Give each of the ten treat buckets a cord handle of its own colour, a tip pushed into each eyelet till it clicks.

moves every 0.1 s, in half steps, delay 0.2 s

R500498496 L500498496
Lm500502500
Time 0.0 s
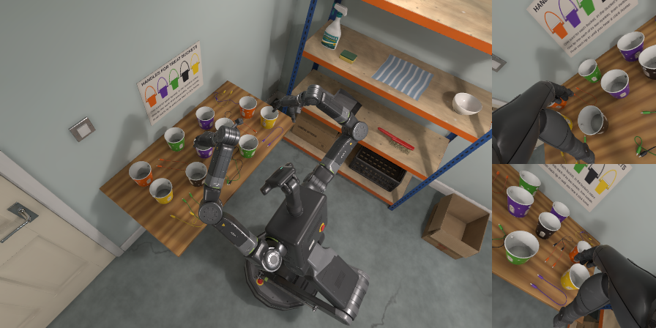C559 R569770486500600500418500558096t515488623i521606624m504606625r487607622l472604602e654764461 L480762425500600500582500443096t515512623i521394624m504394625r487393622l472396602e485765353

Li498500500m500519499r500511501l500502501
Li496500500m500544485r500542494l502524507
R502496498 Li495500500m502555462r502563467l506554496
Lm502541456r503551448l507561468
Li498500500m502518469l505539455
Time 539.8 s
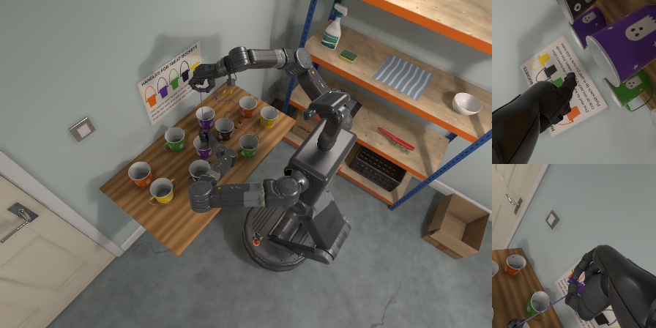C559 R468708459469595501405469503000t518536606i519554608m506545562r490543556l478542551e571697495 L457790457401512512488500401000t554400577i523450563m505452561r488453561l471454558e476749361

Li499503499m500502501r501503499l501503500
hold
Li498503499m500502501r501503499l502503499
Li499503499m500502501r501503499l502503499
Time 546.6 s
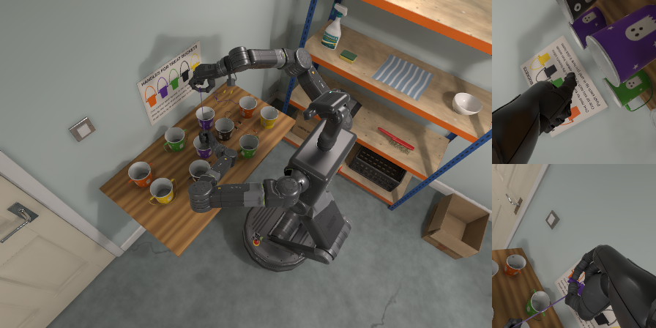C559 R468708459469595501405469503000t518536606i519554608m506545562r490543556l478542551e571697495 L457790457401512512488500401000t554400577i521458563m505460564r490463559l476463555e476749361

hold
hold
hold
hold
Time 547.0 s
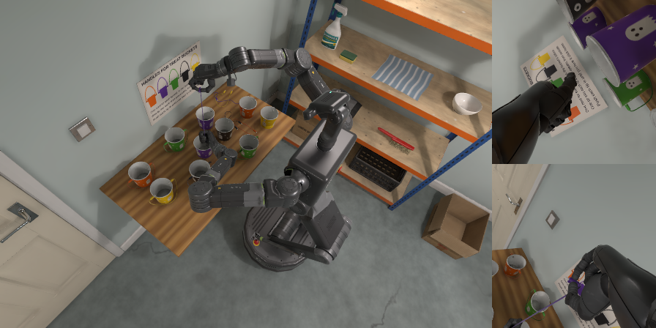C559 R468708459469595501405469503000t518536606i519554608m506545562r490543556l478542551e571697495 L457790457401512512488500401000t554400577i521458563m505460564r490463559l476463555e476749361

hold
hold
hold
hold
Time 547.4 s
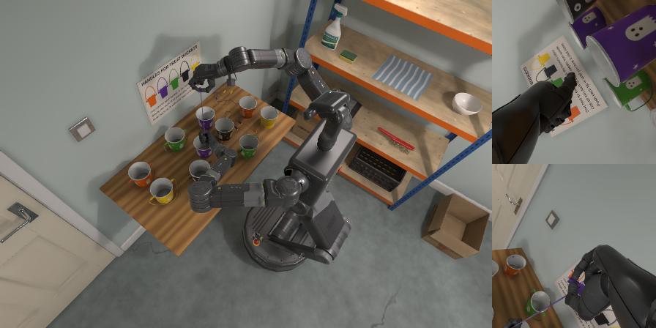C559 R468708459469595501405469503000t518536606i519554608m506545562r490543556l478542551e571697495 L457790457401512512488500401000t554400577i521458563m505460564r490463559l476463555e476749361

hold
hold
hold
hold
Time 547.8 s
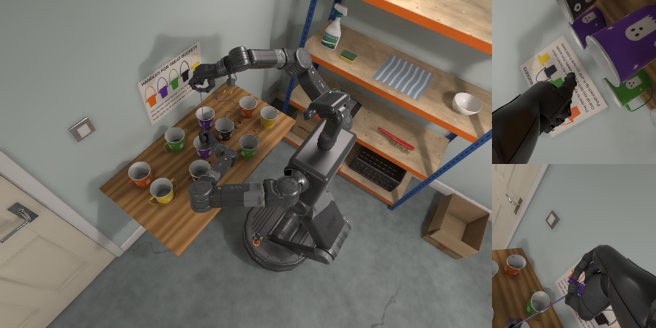C559 R468708459469595501405469503000t518536606i519554608m506545562r490543556l478542551e571697495 L457790457401512512488500401000t554400577i521458563m505460564r490463559l476463555e476749361

hold
hold
hold
Lt510504502i501491513m500490514r498491513l495493508
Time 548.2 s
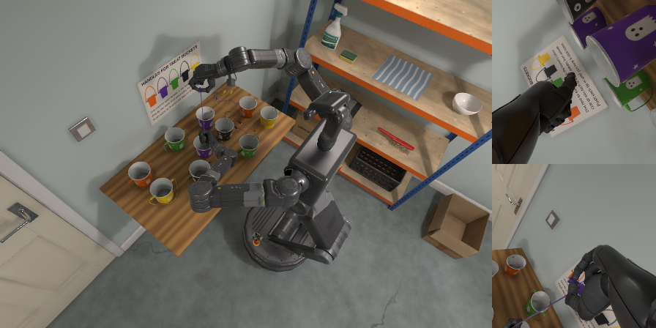C559 R468708459469595501405469503000t518536606i519554608m506545562r490543556l478542551e571697495 L457790457401512512488500401000t554400577i521458563m505460564r490463559l476463555e476749361

Li501483526m500482529r498484528l494486521
Li501474533m500474536r498471539l494478530
Li501473527m500465532r499471532l496477526
Li501482514r499479517
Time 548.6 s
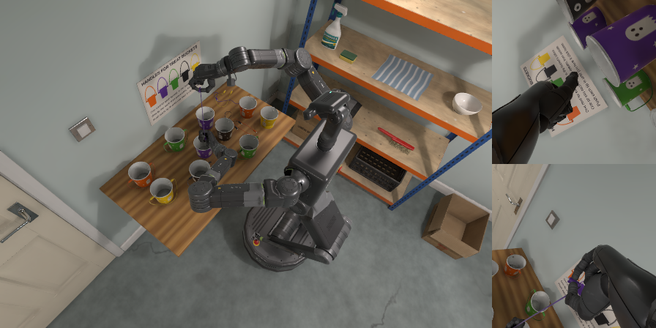C559 R468708459469595501405469503000t518536606i519554608m506545562r490543556l478542551e571697495 L457790457401512512488500401000t561403579i522451576m505452579r488456572l472458564e476749361

Li501489505r499489506
Li500493503m500494502r499492503l500495502
Li500495502
hold
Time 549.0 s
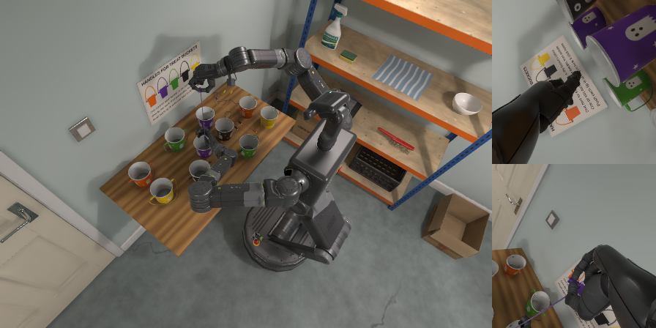C559 R468708459469595501405469503000t518536606i519554608m506545562r490543556l478542551e571697495 L457790457401512512488500401000t564404579i523424603m505418610r487427604l468435590e476749361

hold
hold
hold
hold
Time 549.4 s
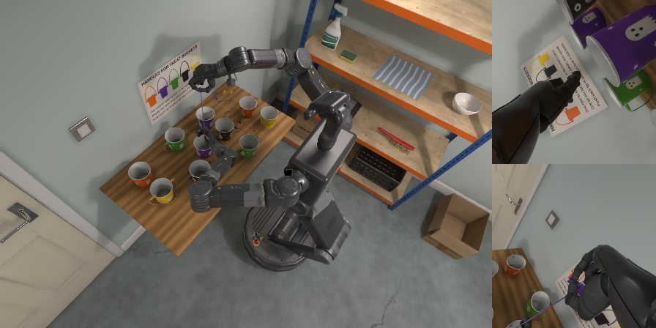C559 R468708459469595501405469503000t518536606i519554608m506545562r490543556l478542551e571697495 L457790457401512512488500401000t564404579i523420605m505416611r486422606l469432591e476749361

hold
hold
hold
hold
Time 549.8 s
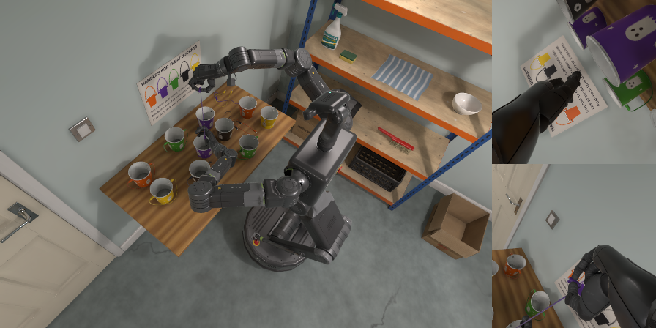C559 R468708459469595501405469503000t518536606i519554608m506545562r490543556l478542551e571697495 L457790457401512512488500401000t564404579i523420605m505416611r486422606l469432591e476749361

hold
R504494500
R504488500
R504480500
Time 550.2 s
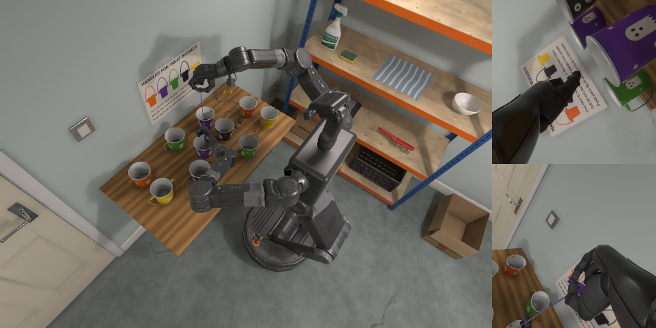C559 R468708459469595501405469503000t518536606i519554608m506545562r490543556l478542551e571697495 L457790457401512512488500401000t564404579i523420605m505416611r486422606l469432591e476749361

R504476500
R504472500
R504470502
R504470502
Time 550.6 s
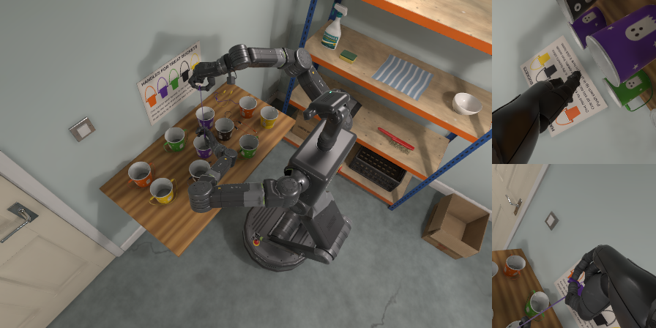C559 R468705459469595501405469503000t518536606i519554608m506545562r490543556l478542551e571696494 L457790457401512512488500401000t564404579i523420605m505416611r486422606l469432591e476749361

R504472500
R504476500
R504484500
R504490502
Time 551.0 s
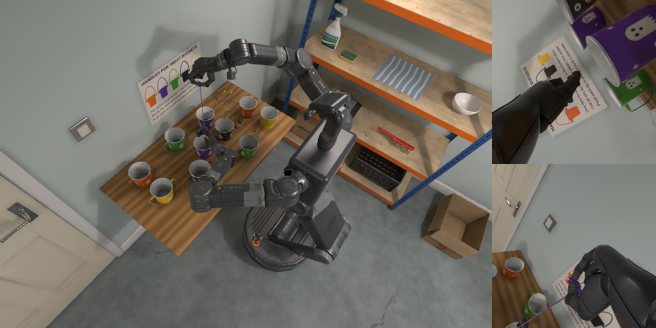C559 R468700459469595501405469503000t518536606i519554608m506545562r490543556l478542551e570694491 L457790457401512512488500401000t564404579i523420605m505416611r486422606l469432591e476749361

hold
hold
hold
hold
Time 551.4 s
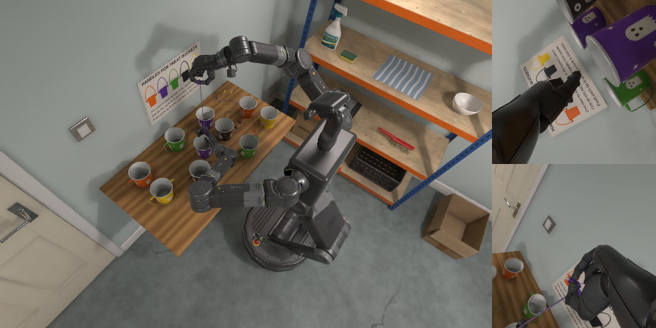C559 R468698459469595501405469503000t518536606i519554608m506545562r490543556l478542551e570694490 L457790457401512512488500401000t564404579i523420605m505416611r486422606l469432591e476749361

hold
Lt500505503r501503502l499503502
Lr502503502l501503502
Lt501505502r501503502l502503502
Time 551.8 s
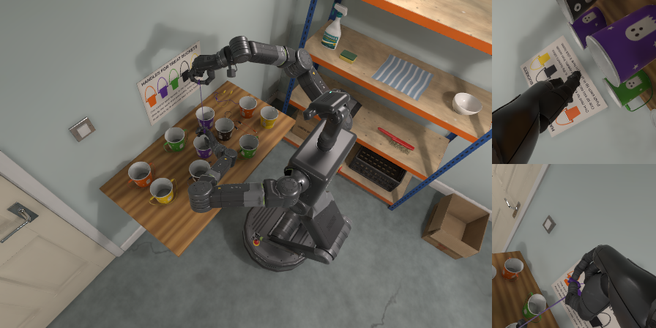C559 R468698459469595501405469503000t518536606i519554608m506545562r490543556l478542551e570694490 L457790457401512512488500401000t564404579i523420605m505416611r486422606l469432591e476749361

Lt503505501r501501502l502503501
Lt503505500r500500502l501503501
Lt504505500r500499502l501503501
Lt504505500r500498502l501503501
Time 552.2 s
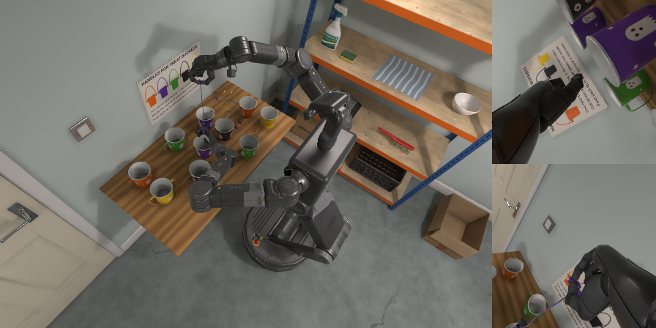C559 R468698459469595501405469503000t518536606i519554608m506545562r490543556l478542551e570694490 L457790457401512512488500401000t564410582i523420605m505416611r488425609l470435594e476749361

Lt504505501r500498502l500503501
Lt504506501r500498502l500503501
Lt504506501r500498502l500503501
Lt504506501r500498502l500501501
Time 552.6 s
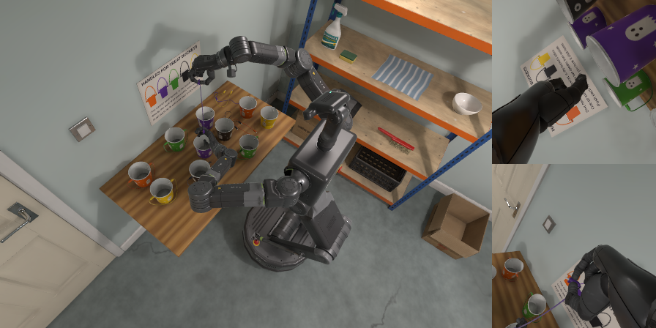C559 R468698459469595501405469503000t518536606i519554608m506545562r490543556l478542551e570694490 L457790457401512512488500401000t570417583i523420605m505416611r488423612l471440595e476749361

Lt505507501r500498502l500500502
Lr500498502
R504498500 Lt502503501r500497502l500499502
Lt500501501r500497501l500498502
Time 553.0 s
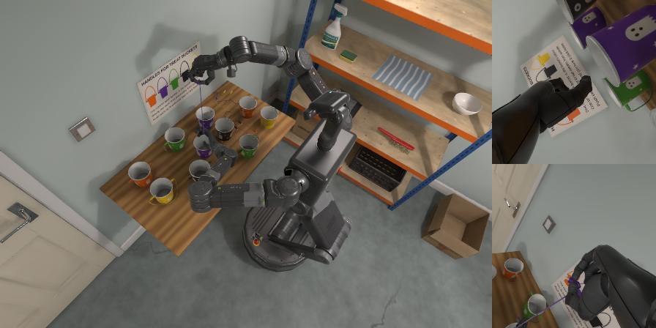C559 R468698459469595501405469503000t518536606i519554608m506545562r490543556l478542551e570694490 L457790457401512512488500401000t574424584i523420605m505416611r488420614l471441597e476749361

Lr500497501
Lr500497501l500498502
Ll500498502
Lr500498501
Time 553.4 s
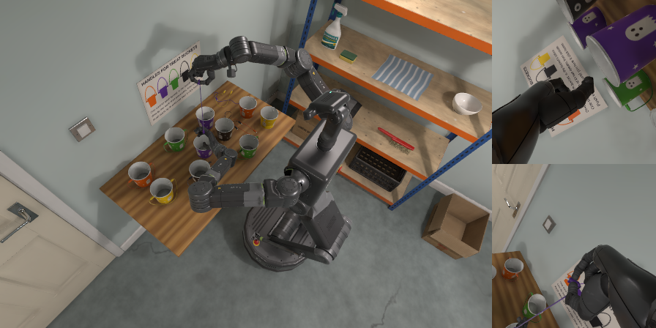C559 R468698459469595501405469503000t518536606i519554608m506545562r490543556l478542551e570694490 L457790457401512512488500401000t576426585i523420605m505416611r488417616l471439599e476749361

Lt500501501r500498501l500498501
Lr500498501l500498501
Lr500498501l500498501
Lr500498501l500498501
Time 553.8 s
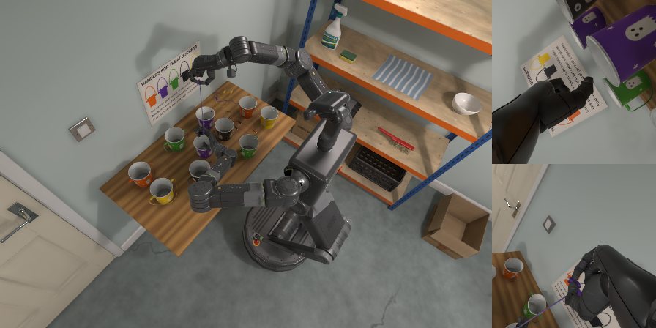C559 R468698459469595501405469503000t518536606i519554608m506545562r490543556l478542551e570694490 L457790457401512512488500401000t576427585i523420605m505416611r488414617l471437601e476749361

Lt499500500r500498501l500498501
Lr500498501
Lr500498501l500499501
Lr500498501l500499501
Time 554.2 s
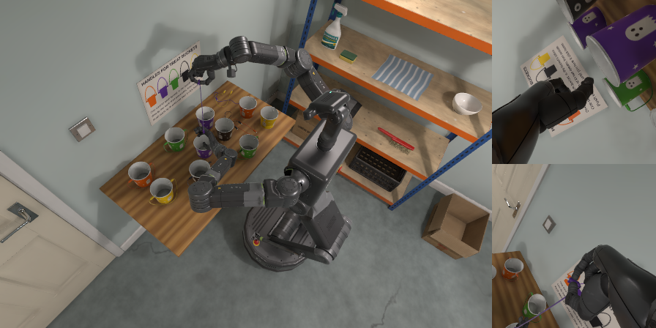C559 R468698459469595501405469503000t518536606i519554608m506545562r490543556l478542551e570694490 L457790457401512512488500401000t575427586i523420605m505416611r488411619l471434603e476749361

Lr500498501
Lr500497501l500498501
Lr500497501
Lr500497501l499498501
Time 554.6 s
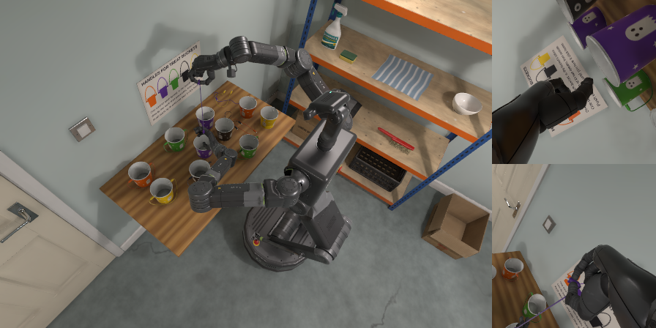C559 R468698459469595501405469503000t518536606i519554608m506545562r490543556l478542551e570694490 L457790457401512512488500401000t575427586i523420605m505416611r488408620l471433604e476749361

Lr500497501
Lr500497500l499498501
Lr500496500
Ll500498501
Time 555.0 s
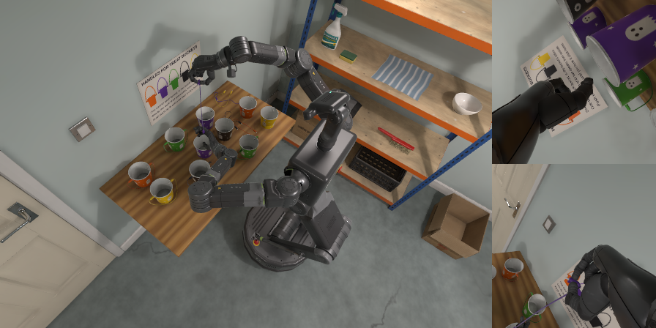C559 R468698459469595501405469503000t518536606i519554608m506545562r490543556l478542551e570694490 L457790457401512512488500401000t575427586i523420605m505416611r488404621l471431605e476749361

hold
Ll500498501
Ll500498501
Ll500498501
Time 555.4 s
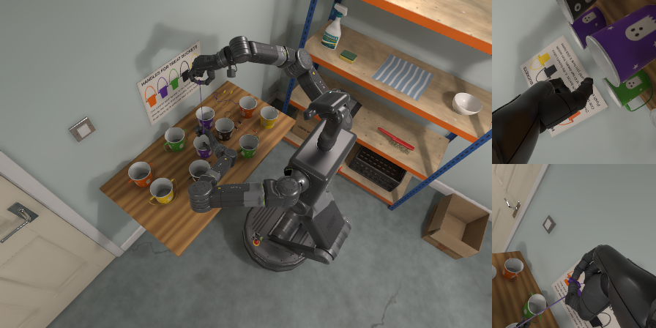C559 R468698459469595501405469503000t518536606i519554608m506545562r490543556l478542551e570694490 L457790457401512512488500401000t575427586i523420605m505416611r488400621l470428606e476749361

Ll500498501
Ll500498501
Ll500497501
Ll500497500
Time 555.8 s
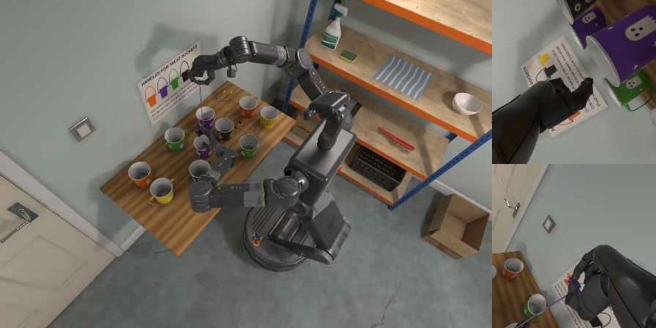C559 R468698459469595501405469503000t518536606i519554608m506545562r490543556l478542551e570694490 L457790457401512512488500401000t575427586i523420605m505416611r488400621l470426607e476749361

Ll499497500
Ll499497500
hold
hold
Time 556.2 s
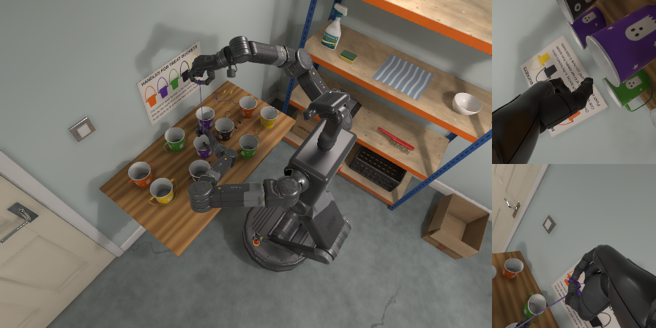C559 R468698459469595501405469503000t518536606i519554608m506545562r490543556l478542551e570694490 L457790457401512512488500401000t575427586i523420605m505416611r488400621l470422608e476749361

Ll500499500
hold
Ll500499500
hold
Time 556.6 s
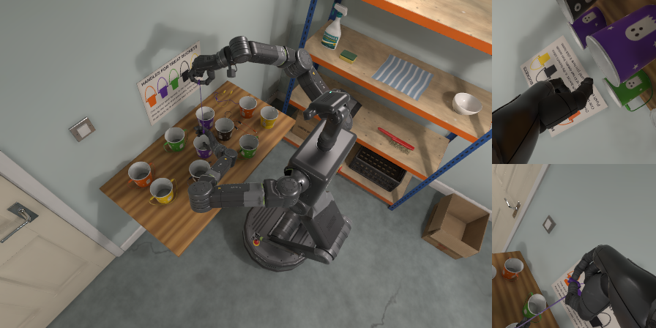C559 R468698459469595501405469503000t518536606i519554608m506545562r490543556l478542551e570694490 L457790457401512512488500401000t575427586i523420605m505416611r488400621l470420608e476749361

Ll500499500
hold
hold
Ll500499500
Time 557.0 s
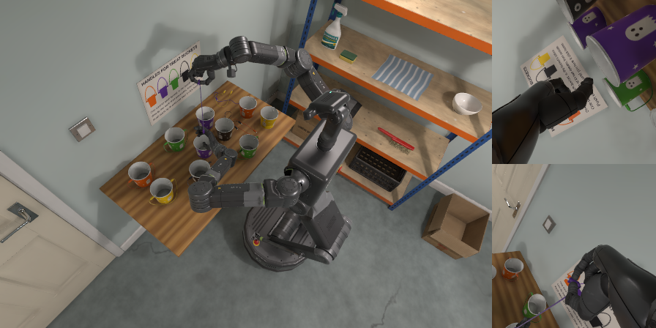C559 R468698459469595501405469503000t518536606i519554608m506545562r490543556l478542551e570694490 L457790457401512512488500401000t575427586i523420605m505416611r488400621l470419608e476749361

hold
hold
hold
Ll500499500
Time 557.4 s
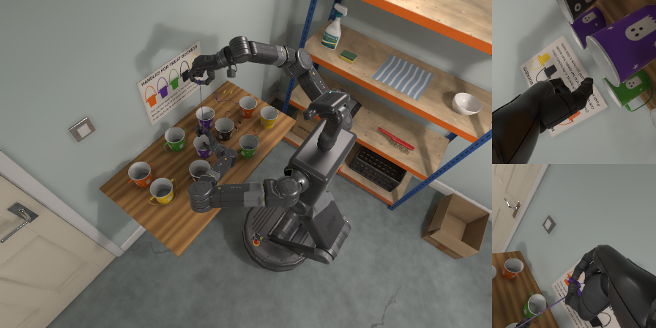C559 R468698459469595501405469503000t518536606i519554608m506545562r490543556l478542551e570694490 L457790457401512512488500401000t575427586i523420605m505416611r488400621l470418608e476749361

hold
hold
hold
hold
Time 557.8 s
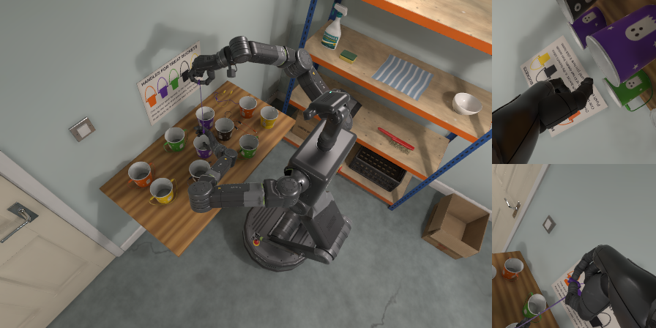C559 R468698459469595501405469503000t518536606i519554608m506545562r490543556l478542551e570694490 L457790457401512512488500401000t575427586i523420605m505416611r488400621l470417608e476749361

hold
hold
hold
hold
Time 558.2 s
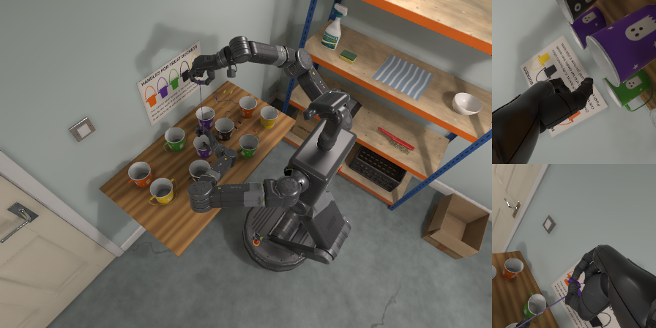C559 R468698459469595501405469503000t518536606i519554608m506545562r490543556l478542551e570694490 L457790457401512512488500401000t575427586i523420605m505416611r488400621l470417608e476749361

hold
hold
hold
hold
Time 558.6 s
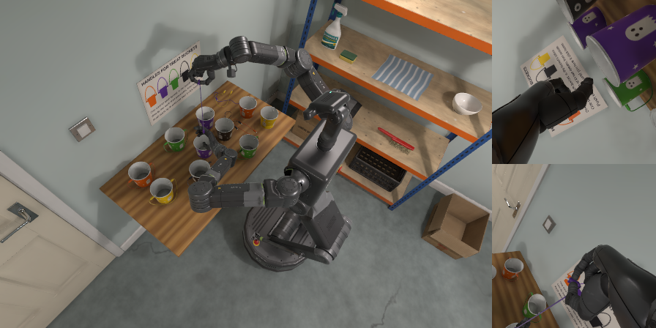C559 R468698459469595501405469503000t518536606i519554608m506545562r490543556l478542551e570694490 L457790457401512512488500401000t575427586i523420605m505416611r488400621l470417608e476749361

hold
hold
hold
hold
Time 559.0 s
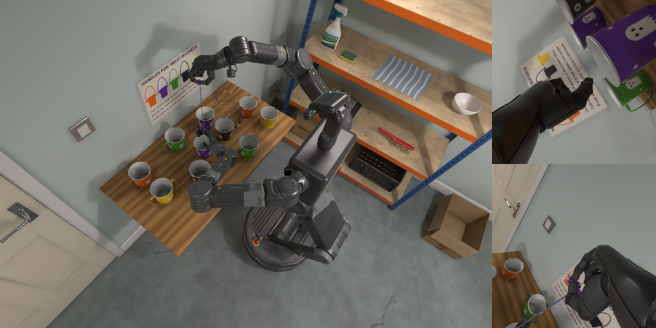C559 R468698459469595501405469503000t518536606i519554608m506545562r490543556l478542551e570694490 L457790457401512512488500401000t575427586i523420605m505416611r488400621l470417608e476749361

hold
hold
hold
hold
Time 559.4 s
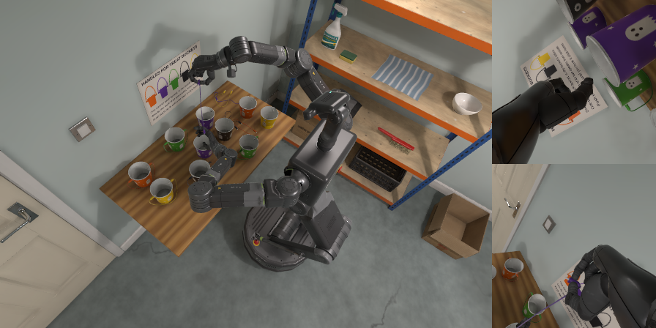C559 R468698459469595501405469503000t518536606i519554608m506545562r490543556l478542551e570694490 L457790457401512512488500401000t575427586i523420605m505416611r488400621l470417608e476749361

hold
hold
hold
hold
